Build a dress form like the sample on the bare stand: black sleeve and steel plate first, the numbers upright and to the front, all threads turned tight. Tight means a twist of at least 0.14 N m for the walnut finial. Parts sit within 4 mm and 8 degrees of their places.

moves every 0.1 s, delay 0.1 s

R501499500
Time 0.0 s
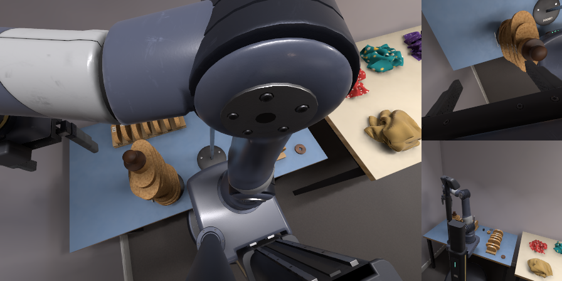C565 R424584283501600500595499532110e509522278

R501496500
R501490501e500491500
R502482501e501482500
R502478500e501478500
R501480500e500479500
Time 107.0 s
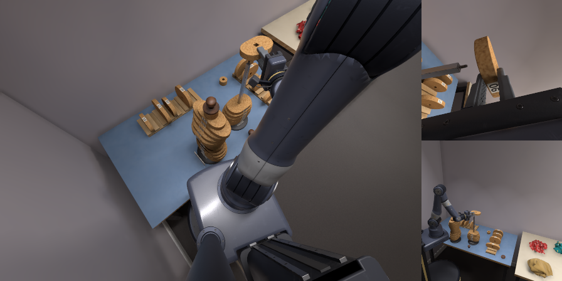C565 R541604384473506596493400504021e539524299

R497512497502497504500
hold
hold
hold
hold
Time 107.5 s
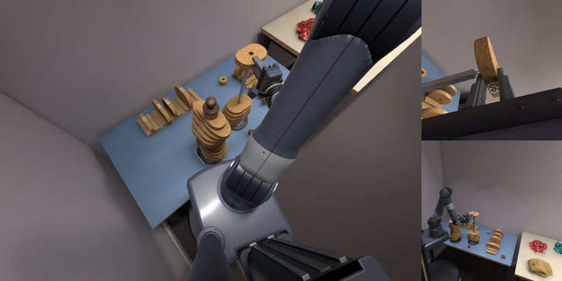C565 R539609382467500595500400500021e546528308

hold
R500501500
R500501501
hold
R500500500
hold
R500501499
R500508499500499500500
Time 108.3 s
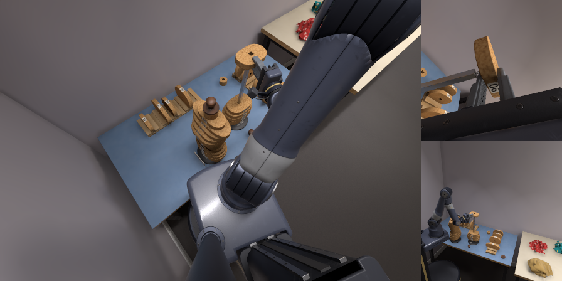C565 R539610382467500595500400500021e546528308

R500515499
R501515500
R500512500
R500510500
R500509500
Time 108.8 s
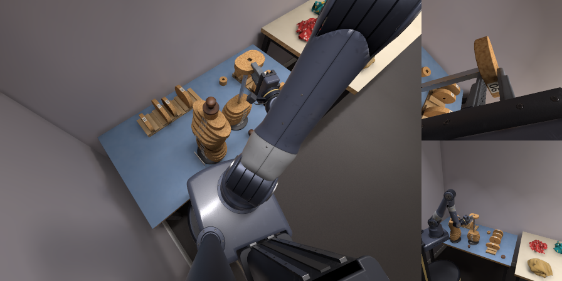C565 R539617382467500594500400500021e551532315

R500505499
hold
hold
R500513500
R500528500
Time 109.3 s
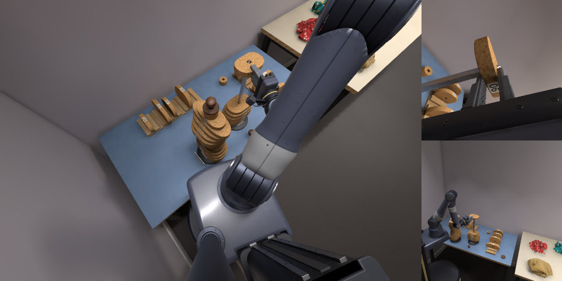C565 R539621382467501594500400500021e554536321

R501541500
R500549499
R500554499
R500555499
R500554499
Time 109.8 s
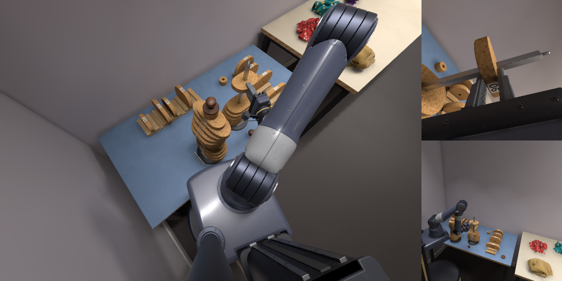C565 R539644382466500594500400500021e566558339

R500553499
R500546499500501500500
R500536499
R500527499
R501519499499500500510
